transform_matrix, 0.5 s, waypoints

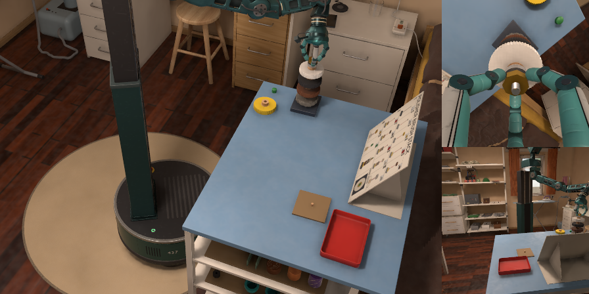R 636 11 248, 0 0 -100, 23 97 0, 35, tips 0 -25 153, 22 13 153, -23 13 153. Base. Camera 2 -1736 1545, 10 70 -70, 99 -14 1
matrix: -0.973 0.231 -0.002 0.636 0.231 0.973 0.000 0.011 0.002 0.000 -1.000 0.248; gripper: 0.035; thumb: 0.000 -0.025 0.153; index: 0.022 0.013 0.153; middle: -0.023 0.013 0.153
base: 0.000 0.000 0.000

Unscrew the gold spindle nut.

matrix: -0.789 -0.614 0.001 0.636 -0.614 0.789 0.000 0.011 -0.001 -0.001 -1.000 0.247; gripper: 0.015; thumb: 0.000 -0.005 0.142; index: -0.004 -0.003 0.137; middle: 0.002 -0.001 0.138
